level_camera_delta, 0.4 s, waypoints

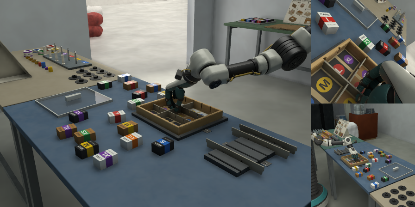R 65 467 1098, -1 100 0, -72 -1 69, 0, tips 16 41 124, 22 56 124, 4 54 122, -10 40 66, -22 39 60. Base. Camera 499, -1 38 93, 100 2 0

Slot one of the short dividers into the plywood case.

R504473496500497500505t500497500i500503500m500502500r500500500l500500500 B500500500
